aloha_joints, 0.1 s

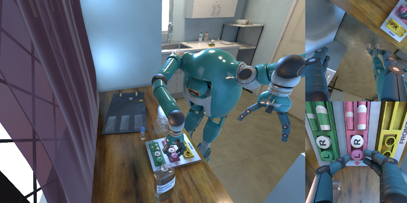R joints 104 6 -77 50 -96 82 91, 518 128 53, -1 0 -100, -90 44 1, 32, tips 0 -24 145, 12 26 147, -12 24 147. L joints 56 123 -24 120 -58 87 -61, 341 398 303, 0 0 -100, 0 -100 0, 126, tips 0 75 145, 12 -74 147, -12 -74 147. Torso joints 430. Base. Camera 935 433 689, -57 -63 -53, -73 68 -2
[0.980, 2.152, -0.425, 2.100, -1.009, 1.521, -1.066, 1.00, 0.000, 0.075, 0.145, 0.012, -0.074, 0.147, -0.012, -0.074, 0.147, 1.810, 0.112, -1.350, 0.873, -1.673, 1.435, 1.590, 0.25, 0.000, -0.024, 0.145, 0.012, 0.026, 0.147, -0.012, 0.024, 0.147, 0.430, 0.000, 0.000, 0.000]

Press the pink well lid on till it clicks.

[0.980, 2.151, -0.425, 2.100, -1.010, 1.521, -1.066, 1.00, 0.000, 0.075, 0.145, 0.012, -0.074, 0.147, -0.012, -0.074, 0.147, 1.817, 0.117, -1.347, 0.883, -1.672, 1.441, 1.597, 0.25, 0.000, -0.024, 0.145, 0.012, 0.024, 0.147, -0.012, 0.023, 0.147, 0.430, 0.000, 0.000, 0.000]
